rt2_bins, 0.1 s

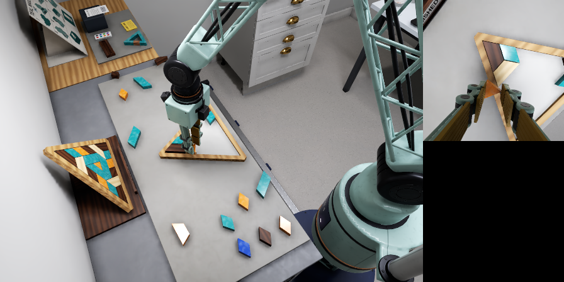R 652 0 102, 0 2 -100, -20 -98 -2, 31. Base. Camera 401 526 926, 19 -55 -81, -95 -31 -1

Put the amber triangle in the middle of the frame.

0 127 111 126 128 128 143 224 128 128 128
